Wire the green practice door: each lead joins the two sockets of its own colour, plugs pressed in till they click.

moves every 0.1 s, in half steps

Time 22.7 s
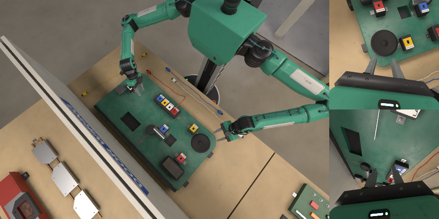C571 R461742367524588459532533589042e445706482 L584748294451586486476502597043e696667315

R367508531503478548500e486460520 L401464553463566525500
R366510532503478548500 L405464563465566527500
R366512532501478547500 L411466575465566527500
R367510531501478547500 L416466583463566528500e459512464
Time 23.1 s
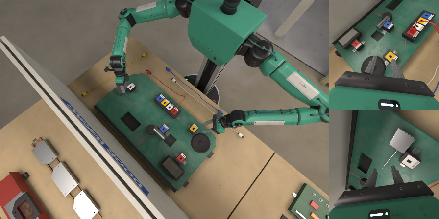C571 R432744373498593463504537593042e443699486 L563740307430572494521529593043e689670308

R370512531501478547500 L426468593465566530500e453512464
R371512529500478548500 L435472599465566530500e451512464
R373516528501478547500 L444476606465566530500e448514464
R373512528500478545500 L451478610465564530500e438512463
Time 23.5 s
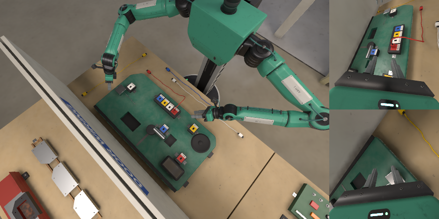C571 R404747380473589462477532592042e443696491 L548734328418556515552558563043e678672301

R378516528500478545500 L461484612463564531500
R380516526500478548500 L470488614465564532500
R384518525500476548500 L480496613465562532500
R391520524500476548500 L488502610462560532500
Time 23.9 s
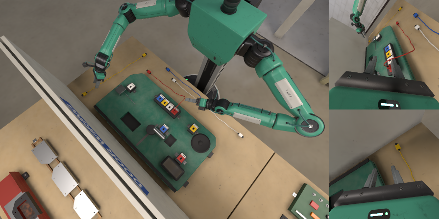C571 R377751386452576457452518586042e444697494 L541732352420543541554582518043e663673293

R405520521500478545500 L495508609460558534500
R424516517500482540500 L500516607459558535500
R449514511500488528500 L505524602457558537500
R472510506497492517500 L507530595456556538500
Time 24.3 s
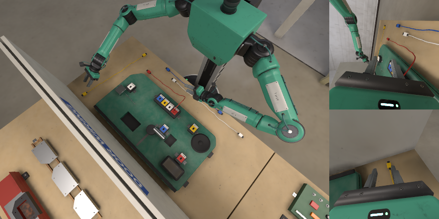C571 R360755390438561451439501579042e444700493 L541735375432539562527592472043e644676287

R489502500497496508500 L508538588453552538500
R500498500 L508546579452550539500
R504498499500500500500 L505550571450548541500
L500556562450544541500
